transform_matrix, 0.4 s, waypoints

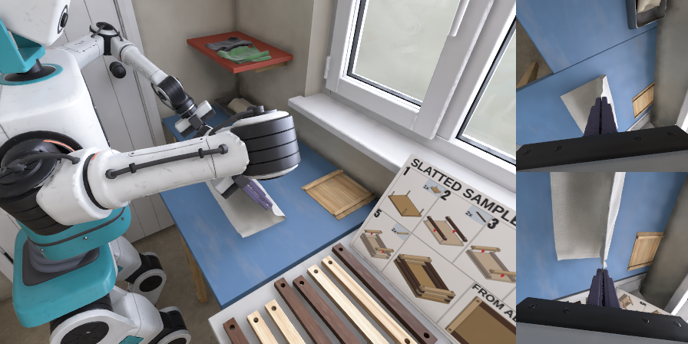R 466 -163 862, 49 -24 -84, 86 -1 51, 2. L 468 122 870, 41 -37 -83, 86 -13 49, 2. Base. Camera 147 -648 1452, 40 66 -63, 85 -52 -1
right matrix: 0.134 0.859 0.494 0.466 0.971 -0.015 -0.238 -0.163 -0.197 0.512 -0.836 0.862; gripper: 0.002
left matrix: 0.289 0.863 0.415 0.468 0.918 -0.128 -0.375 0.122 -0.270 0.489 -0.829 0.870; gripper: 0.002
base: 0.000 0.000 0.000

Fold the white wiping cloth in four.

right matrix: 0.158 0.809 0.567 0.443 0.971 -0.022 -0.240 -0.162 -0.181 0.588 -0.788 0.843; gripper: 0.000
left matrix: 0.321 0.827 0.461 0.444 0.909 -0.133 -0.394 0.123 -0.264 0.546 -0.795 0.849; gripper: 0.000
